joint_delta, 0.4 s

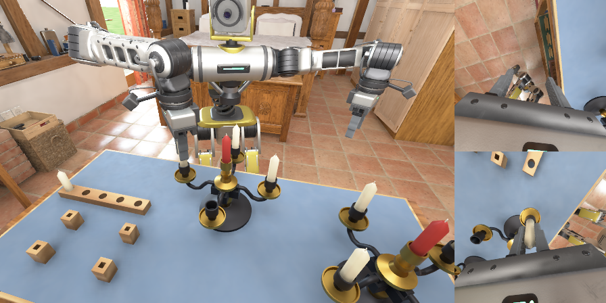R joints 115 37 -105 91 110 -91 123, 471 -173 189, 0 -1 -100, -95 -32 0, 18. L joints 117 75 -103 114 -78 99 -100, 370 340 166, 0 0 -100, 66 -75 0, 67. Torso joints 351. Base. Camera 889 -120 488, -80 10 -59, 12 99 1

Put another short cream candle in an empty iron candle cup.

R482504493511487519504482 L499498500498500500499500 B500500500
